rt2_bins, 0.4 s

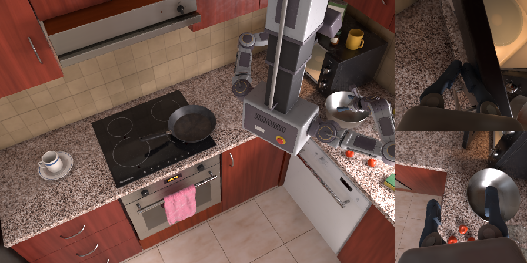R 315 -195 253, 32 69 -65, 94 -14 31, 72. L 552 251 234, 60 14 -79, 22 -97 0, 0. Base. Camera -1030 -449 1536, 47 44 -77, 63 -78 -6

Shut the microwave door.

0 128 128 128 128 128 128 0 153 98 127 129 126 116 255 128 128 128
